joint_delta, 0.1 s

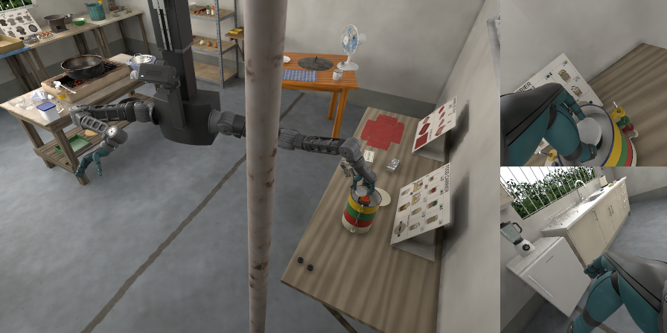R joints 97 69 -90 140 -141 103 -11, 504 -286 297, 81 18 -55, 13 -98 -12, 96, tips 15 -12 123, 21 106 124, 4 106 125, -13 107 122. L joints -13 78 58 50 38 -79 17, 251 954 249, 0 -1 -100, -27 -96 1, 29, tips 14 -16 124, 15 -75 125, 6 -45 64, -10 -42 57. Torso joints 254. Base. Camera 1275 701 1219, -72 -19 -66, -25 97 -1

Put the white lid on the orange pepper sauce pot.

R500500500500500500499500 L513564388355604600465485t500494500i500506499m500500500r500501501 B500500500
